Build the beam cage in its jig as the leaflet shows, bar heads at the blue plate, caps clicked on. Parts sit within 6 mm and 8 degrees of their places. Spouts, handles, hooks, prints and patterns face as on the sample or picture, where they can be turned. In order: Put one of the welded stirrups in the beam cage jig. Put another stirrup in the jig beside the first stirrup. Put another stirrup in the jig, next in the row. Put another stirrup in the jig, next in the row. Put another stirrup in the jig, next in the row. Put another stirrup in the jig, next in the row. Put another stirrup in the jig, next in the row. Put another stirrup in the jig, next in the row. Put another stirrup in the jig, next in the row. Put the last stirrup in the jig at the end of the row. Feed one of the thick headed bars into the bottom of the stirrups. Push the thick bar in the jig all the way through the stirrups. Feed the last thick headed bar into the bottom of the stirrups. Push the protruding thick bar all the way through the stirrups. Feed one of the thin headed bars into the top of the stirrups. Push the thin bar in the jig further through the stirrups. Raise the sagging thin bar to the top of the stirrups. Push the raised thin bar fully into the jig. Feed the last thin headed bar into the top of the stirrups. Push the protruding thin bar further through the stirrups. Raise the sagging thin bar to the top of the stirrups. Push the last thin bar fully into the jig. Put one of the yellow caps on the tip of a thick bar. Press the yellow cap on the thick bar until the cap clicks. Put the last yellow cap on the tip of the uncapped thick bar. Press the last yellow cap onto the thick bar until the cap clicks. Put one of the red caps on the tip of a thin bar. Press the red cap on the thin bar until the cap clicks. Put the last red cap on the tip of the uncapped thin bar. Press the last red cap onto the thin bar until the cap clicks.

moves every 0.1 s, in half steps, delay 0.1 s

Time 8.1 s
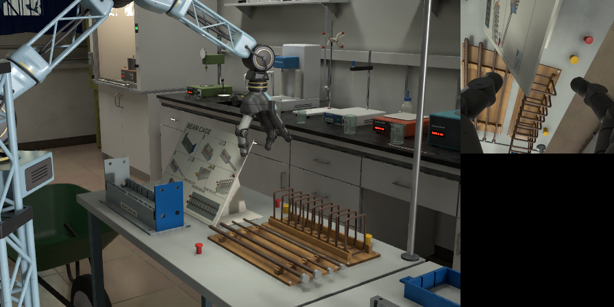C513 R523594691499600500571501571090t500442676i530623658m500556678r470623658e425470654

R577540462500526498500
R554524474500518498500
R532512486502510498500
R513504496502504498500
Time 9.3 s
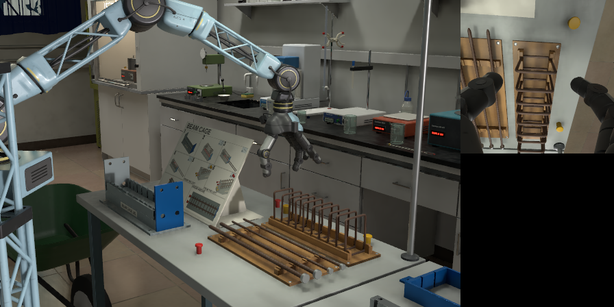C513 R541610681500600500583500556090t500442676i530623658m500556678r470623658e441488653

R504570487
R501560496
R502550500
R500540500
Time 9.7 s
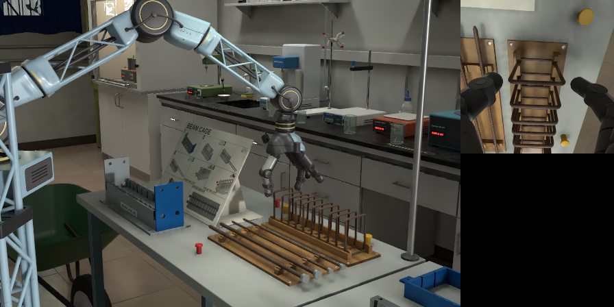C513 R541624680500600500583500556090t500442676i530623658m500556678r470623658e445495654

R500522500
hold
hold
hold
Rt500502500m500496500
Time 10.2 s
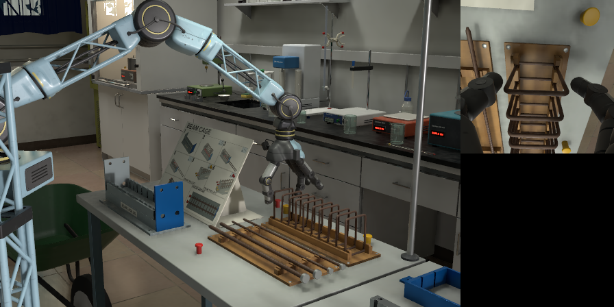C513 R541627680500600500583500556090t500442676i530623658m500556678r470623658e446496654

Rt500506500m500493500
Rt500509500m500490500
Rt500511500m500489500
Rt500511500m500495500
Rt500501500i500501499r500501499
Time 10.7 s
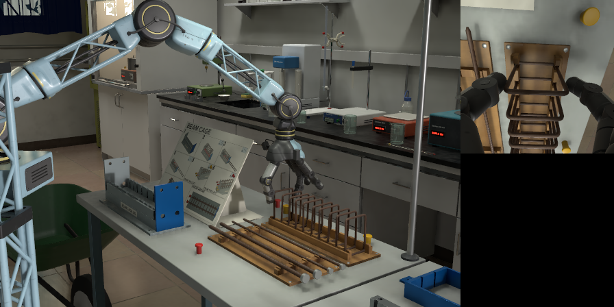C513 R541627680500600500583500556077t500448676i530623658m500548678r470623658e446496654

Rt500502499i500497502m500492499r500497502
Ri500494505r500494505
R500488500t500504499i500493505m500491499r500494505
R500466498i500496503r500496503
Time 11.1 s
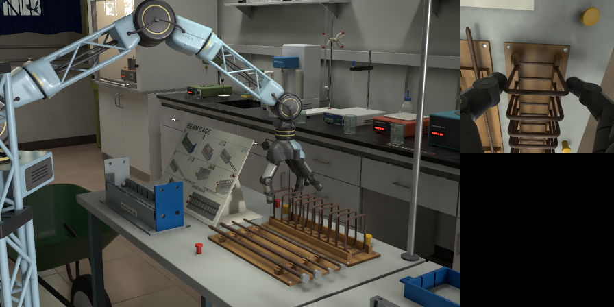C513 R541627680500600500583500556076t500448676i530618663m500548678r470618663e446496654

R497436496
R491410496
R480392491i500502498r500501499
R462388482
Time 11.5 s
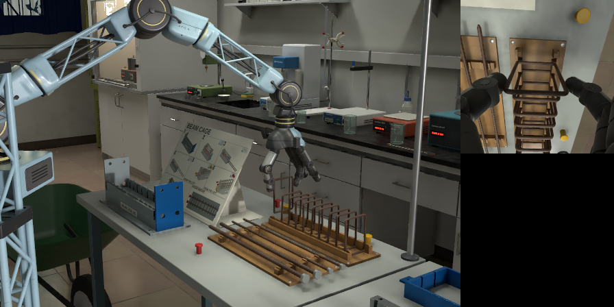C513 R540612679500600500583499556076t500448676i530610669m500547678r470610669e440485652

R445390475500500502500
R430396470
R416406472
R406416476500500502500
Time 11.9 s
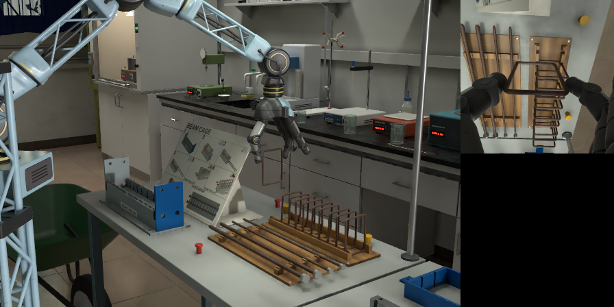C513 R528589673500600501583499556076t500448676i530607671m500547678r470608670e424464646

R396428486
R387442494
R381462505499500504500
R377480516501500504500
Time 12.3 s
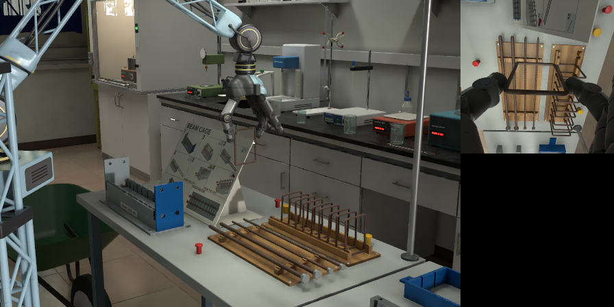C513 R508575671500600502583499555076t500448676i530607671m500547678r470608670e409451641

R377502526
R378520532
R382538533
R387552528501500504500
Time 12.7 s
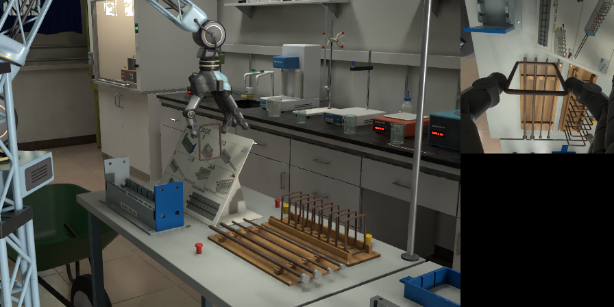C513 R478576676500600503583499555076t500448676i530607671m500547678r470608670e389440637

R393564515
R400572496
R416580483
R439584474
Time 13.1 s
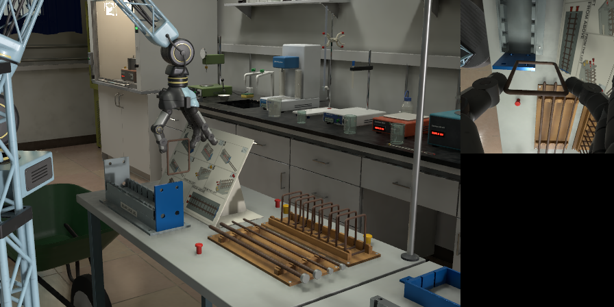C513 R456590678499600503583500555076t500448676i530607671m500547678r470608670e385439638

R464576478502500502500
R483558487
R495534495
R500514500
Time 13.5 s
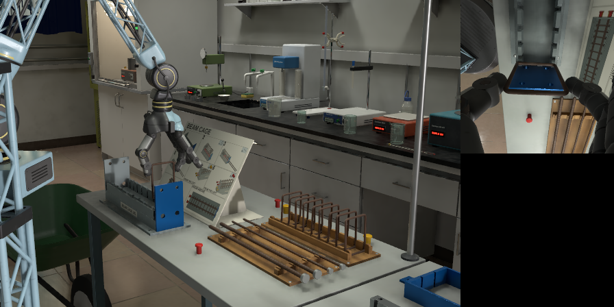C513 R449604674498600504583500555076t500448676i530607671m500547678r470608670e389441640

hold
hold
hold
hold
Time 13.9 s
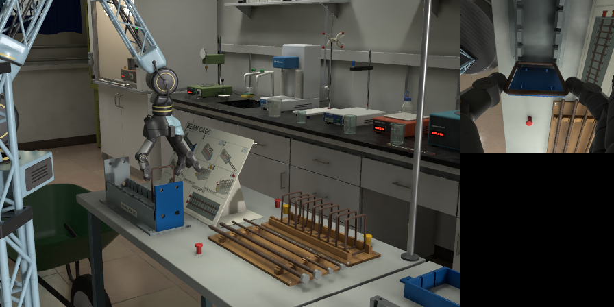C513 R449606674498600504583500555076t500448676i530607671m500547678r470608670e391442641

R500516502t500504500m500494499
R503532504i500507495r500505496
R503540504t500503500i500508495m500495500r500506496
R502538500i500508494r500507495
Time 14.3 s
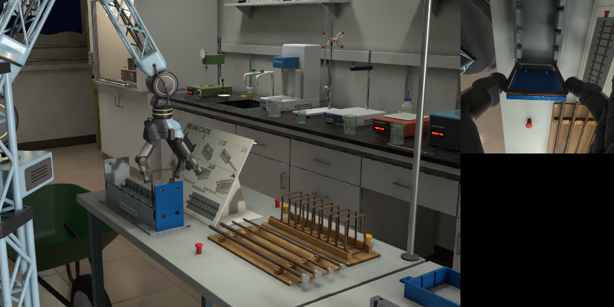C513 R449610675498600504583500555076t500448676i530607671m500547678r470608670e393444643

R500536498i500507495
R498532500i500503497r500505496
R498520502i500500499r500504497
Ri500500499m500495499
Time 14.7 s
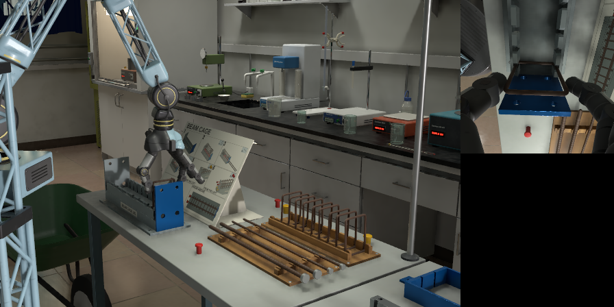C513 R449618675498600504583500555076t500448676i530615665m500548678r470613667e399448647

Rt500503500i500497502r500504497
hold
Rt500502500i500499501m500497500
Rt500501500i500501499m500499500r500499500
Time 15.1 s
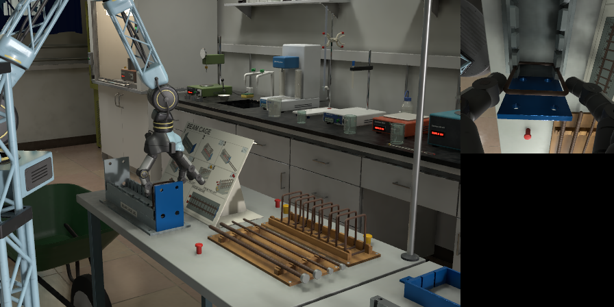C513 R449619675498600504583500555076t500448676i530612667m500548678r470617664e399448647

R500500498502498500500t500499500i500502498m500501500r500499501
hold
R502496500t500499500m500501500
R500476500t500498500m500501500
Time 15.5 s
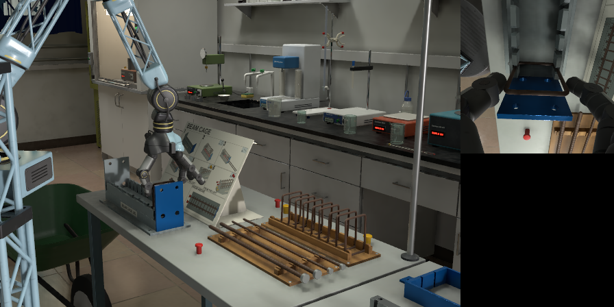C513 R449619675498600505583499556079t500447676i530613665m500549678r470617664e400448646

R502450500t500496500m500503500
R514424498498500500500t500494500i500504498m500506500r500503498
R534406498t500496500i500507495r500506495
R565406499498500500500t500498500i500508494r500506495
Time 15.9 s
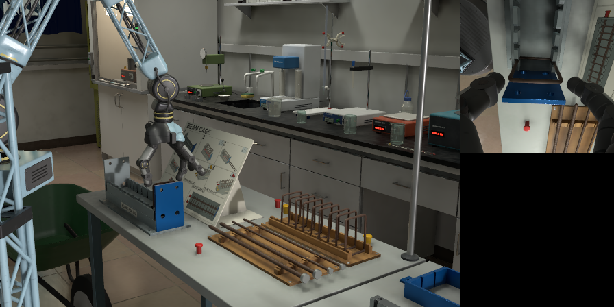C513 R450609675498600504583499556084t500444676i530615664m500551678r470616665e393443642

R591414496i500506495r500506495
R609426495498502500500r500504496
R615434494i500502498r500503497
R619446493498500498500i500502499
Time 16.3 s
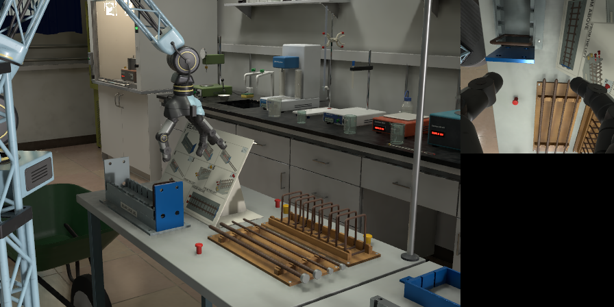C513 R468590674498600503583500556089t500442676i530623658m500555678r470623659e391441638

R625458492r500505496
R629482493
R629508493500500498500r500503497
R625534494
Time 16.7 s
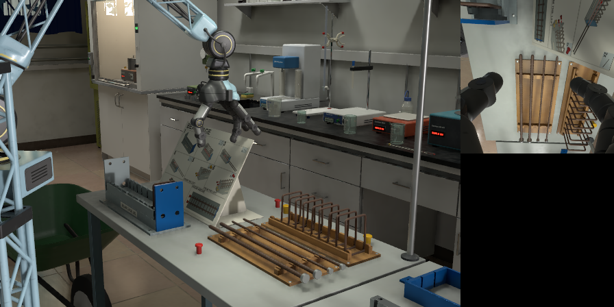C513 R498581672498600502583500556089t500442676i530625657m500555678r470625657e408451642

R621552495498500498500
R615566496
R611572498499500496500
R608576499
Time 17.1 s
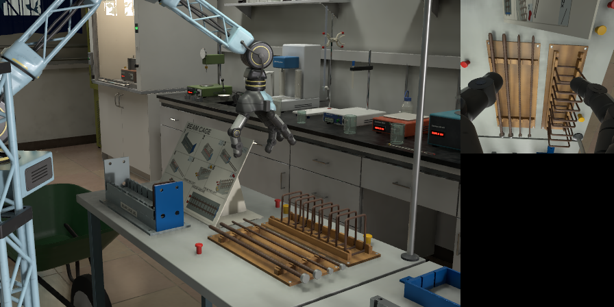C513 R523592671498600500583502556089t500442676i530625657m500555678r470625657e429469646

R600578500
R584584501
R563588501499500496500
R535584500
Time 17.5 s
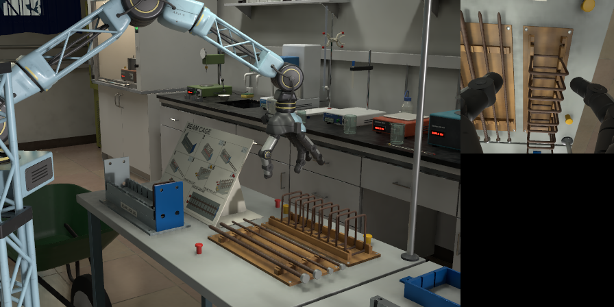C513 R542607671498600500583501556089t500442676i530625657m500555678r470625657e442485648

R514576501
R504562501
R500548500
R498528500
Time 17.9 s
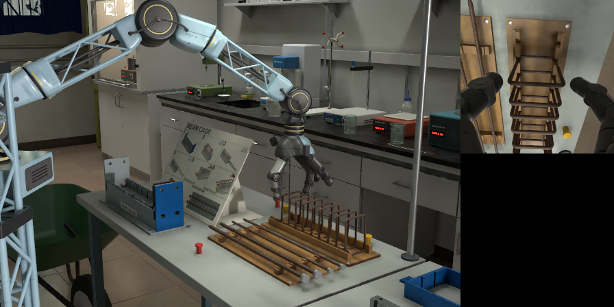C513 R547624671499600500583501556089t500442676i530625657m500555678r470625657e449498649

hold
R498500500
hold
Rt500501500m500498500
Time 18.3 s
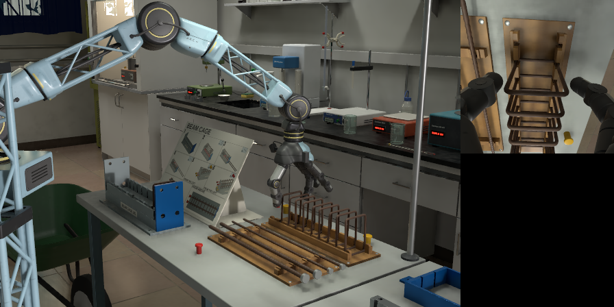C513 R547627671500600500583500556089t500442676i530625657m500555678r470625657e449498649

Rt500505500m500495500
Rt500508500m500491500
Rt500511500m500489500
Rt500512500m500490500
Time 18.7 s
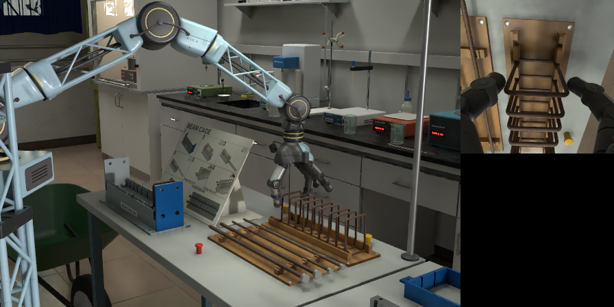C513 R547627671500600500583500556079t500447676i530625657m500549678r470625657e449498649

Rt500501500i500499501m500497500r500499501
R500496500t500502499i500493506m500493499r500493506
R500478500
R498454500t500505499i500492506m500492499r500492506
R491424497i500492506r500492506
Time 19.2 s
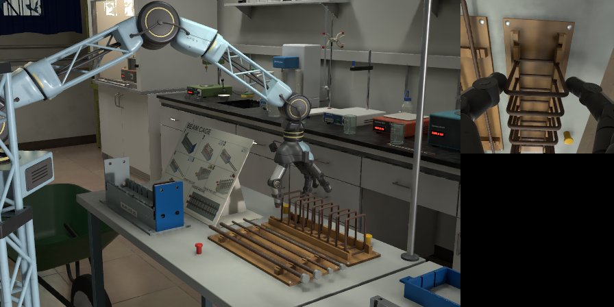C513 R547624671500600500583500556076t500448676i530619662m500547678r470619662e448496649

R485406495i500492506r500492506
R470398493t500505500i500492505r500492505
R452402490i500492505r500492505
R437408491
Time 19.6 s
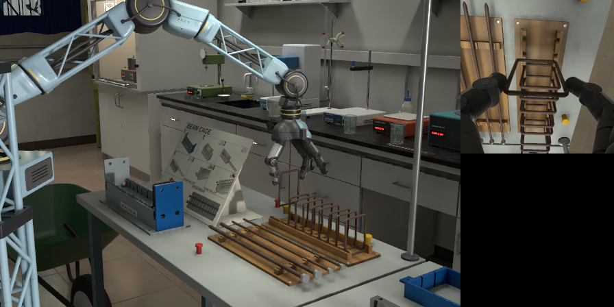C513 R543607670500600500583500556076t500448675i530611668m500548678r470611668e442485647

R430414492i500495503r500495503
R424422495498500500500
R417428501
R409434504
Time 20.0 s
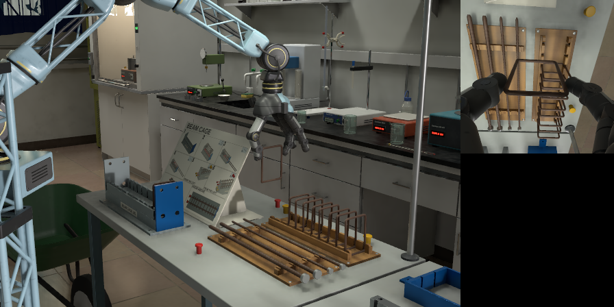C513 R527586669501600500583499556076t500448676i530604672m500548678r470604672e423462644

R406442507
R403454513
R398464520498500502500
R395474527
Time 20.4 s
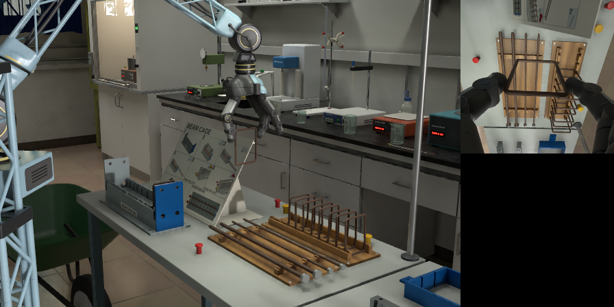C513 R509575670502600500583499556076t500448676i530603672m500548678r470604672e410451641

R393484529
R394498531498500500500
R394510533
R396522535498500502500
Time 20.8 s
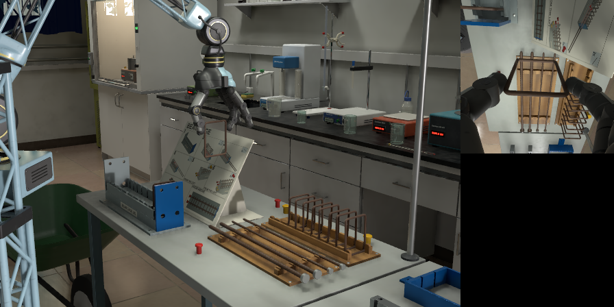C513 R483572677502600499583499556076t500448676i530603672m500548678r470604672e390441638

R400532534
R406542529
R407550523
R413562512500500500500
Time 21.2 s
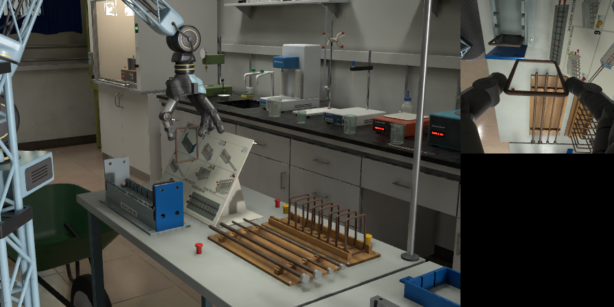C513 R464579683502600498583500556076t500448676i530603672m500548678r470604672e383438639

R421572500
R439580489498500500500
R458584481
R479572483
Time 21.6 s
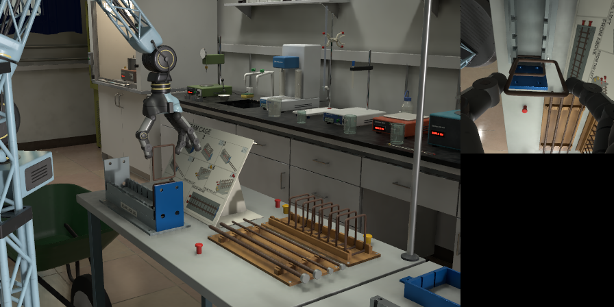C513 R447594683502600498583500556076t500448676i530603672m500548678r470604672e381439642

R492552491
R497526496
hold
R500498500
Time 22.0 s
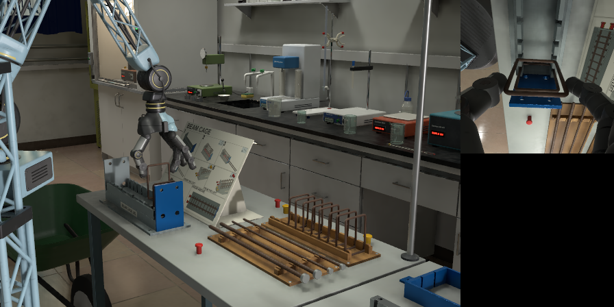C513 R444606681502600497583500556076t500448676i530603672m500548678r470603672e386442647

hold
R500500500
R500510502t500504500i500501500m500494500
R500524502500500498500i500502499r500502499
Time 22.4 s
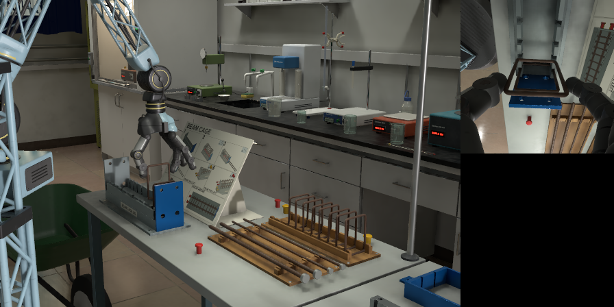C513 R444606681502600497583500556076t500448676i530603672m500548678r470603672e386443648

R502530502t500503500i500503498m500495500r500503498
R502530500i500504497r500505497
R502530498i500504497r500505497
R500530500i500504498
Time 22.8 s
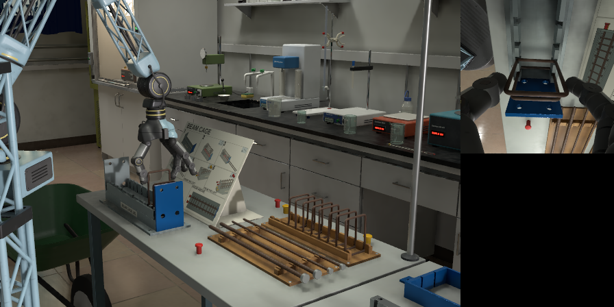C513 R445613681503600497583499556076t500448676i530607670m500548678r470607670e390446652

R498528502i500503498r500503498
R498524500i500503499
R498514500i500502499r500502498
R500504500
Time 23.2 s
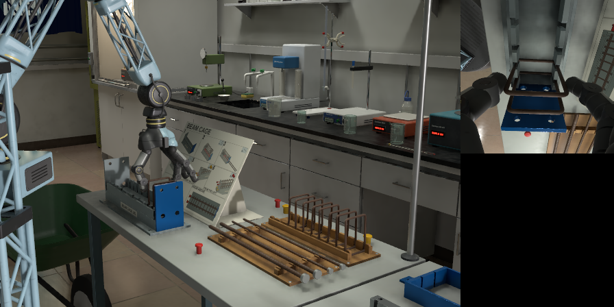C513 R444618681502600497583500556076t500448676i530611668m500548678r470610668e393448654

Ri500502498r500502499
hold
Rt500502500i500501499m500496500
Rt500501500i500499501m500499500r500499500
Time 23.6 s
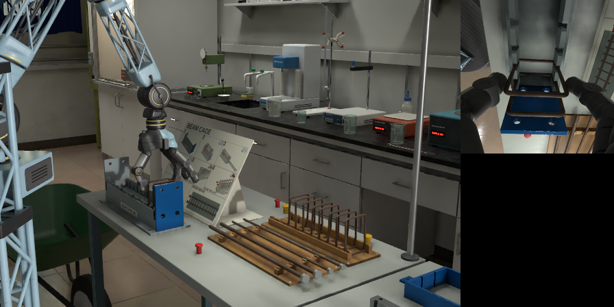C513 R444619681503600497583499556076t500448676i530614666m500548678r470613666e393449654

Rt500499500m500501500
Rr500499500
R500498500t500499500m500501500
R500480500t500498500m500501500
R502456500t500497500m500503500
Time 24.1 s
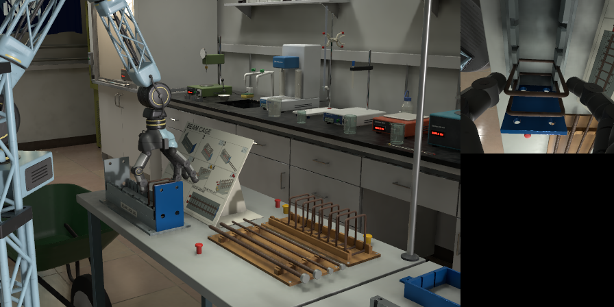C513 R444618681502600497583500556079t500447676i530612667m500549678r470611667e393449654

R512426498t500494500i500503498m500506500r500504498
R528408495t500496500i500508494r500508495
R555404490i500509492r500509494
R579410486i500508493r500508494
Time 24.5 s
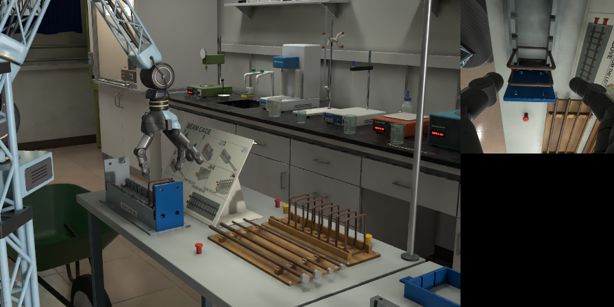C513 R451599680503600498583499556089t500443676i530618663m500555678r470618662e385441644

R597418485500500502500i500506495r500506495
R605426483
R612440480i500502498r500502498
R618454481
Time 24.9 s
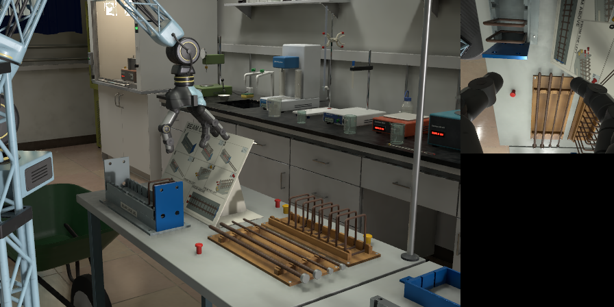C513 R473583677502600498583500556089t500443676i530624657m500555678r470624658e390441640

R624474480500500500500
R626492477i500504496
R626514477502502500500i500505496
R623532482502500500500
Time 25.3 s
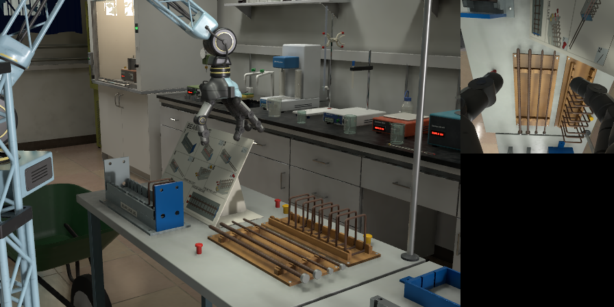C513 R500580672501600498583500555089t500442676i530622660m500555678r470624657e406450643

R619546483502500500500
R615554484i500501499
R613560482
R611566482502500498500
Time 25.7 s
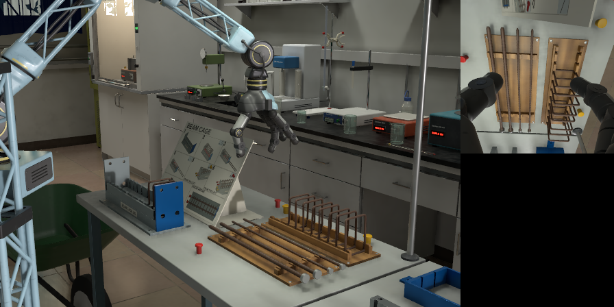C513 R525591669500600499583501556089t500442676i530625657m500555678r470624657e427466645

R607574483
R599578484502500500500
R581584490
R559588491
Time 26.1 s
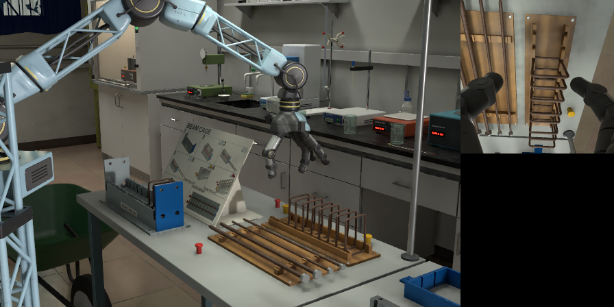C513 R547608665498600499583502555089t500442676i530625657m500555678r470624657e445488645

R534582496
R512570500
R502558502
R500546500
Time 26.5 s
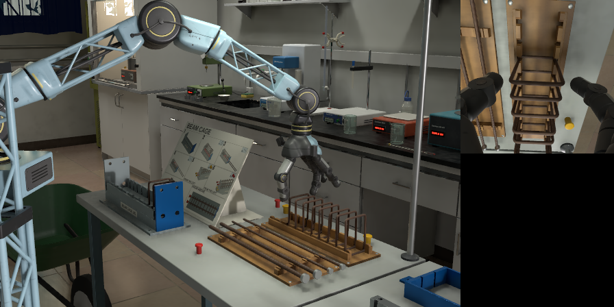C513 R551623665499600499583501556089t500442676i530625657m500555678r470624657e452499645

R498526500
R498510500
hold
hold
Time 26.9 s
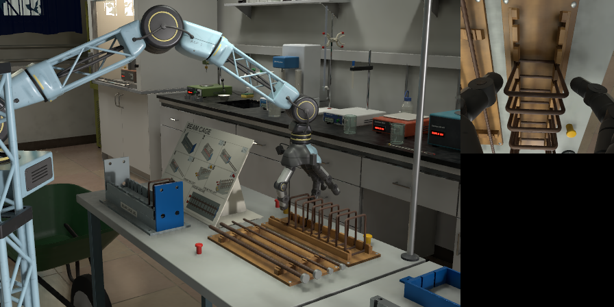C513 R551627665500600500583501555089t500442676i530625657m500555678r470624657e452501645

Rt500501500m500499500
Rt500505500m500495500
Rt500508500m500492500
Rt500511500m500489500
Rt500511500m500489500
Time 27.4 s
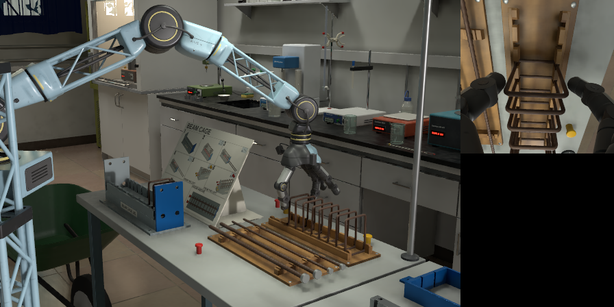C513 R551627665500600500583500555077t500448676i530625657m500549678r470624657e452500645

Rt500502500i500498502m500497500r500498501
R498496500t500502500i500494505m500494499r500493506
R500478500i500493506r500493506
R498454500t500505500i500493506m500492499r500492506
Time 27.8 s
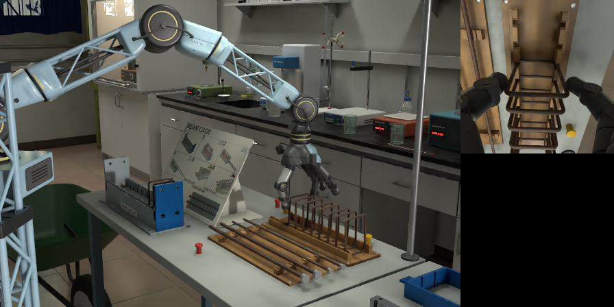C513 R551626665500600500583500555076t500449676i530622660m500548678r470621660e452500645

R492422499i500492506r500492506
R483398497i500492506r500492506
R461386497i500495503r500492505
R438388497500500500500i500495503r500492505
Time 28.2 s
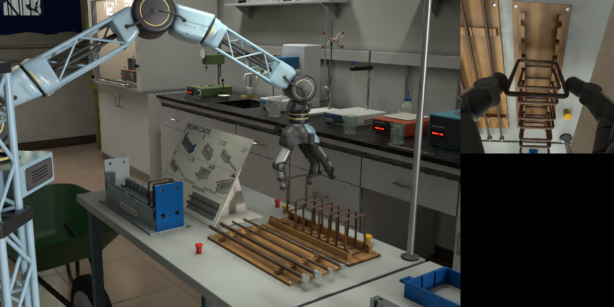C513 R549609664500600500583500555076t500449676i530613667m500548678r470612667e447491644

R419396502i500496503
R408404506t500505499i500494504r500495503
R399416514
R392426519i500499500
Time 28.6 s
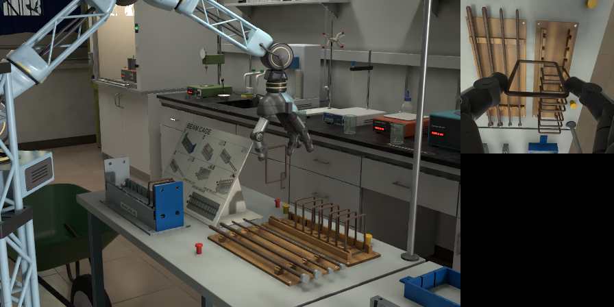C513 R531587665501600500583499555075t500449676i530607670m500548678r470604672e431469642

R385438525498500500500i500499500
R381448529
R378462536496500503500i500497502
R375474541
